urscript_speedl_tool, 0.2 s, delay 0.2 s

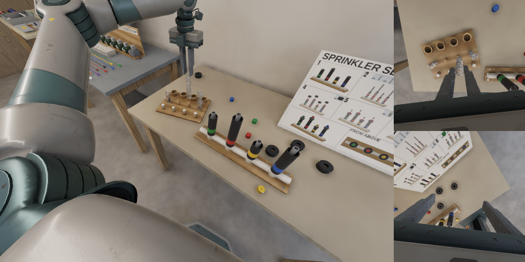R 566 150 239, 0 100 0, 9 0 -100, 128. L -42 342 642, 0 100 0, 88 0 -48, 24. Base. Camera 569, 0 77 64, 100 0 0

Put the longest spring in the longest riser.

speedl(in_tool([0.000, 0.000, 0.000, 0.00, 0.00, 0.00]), a=5) # right
rq_move(0) # right
speedl(in_tool([-0.093, 0.171, -0.119, 0.00, 0.00, 0.00]), a=5) # left
rq_move(255) # left
set_base([0.000, 0.000, 0.00])
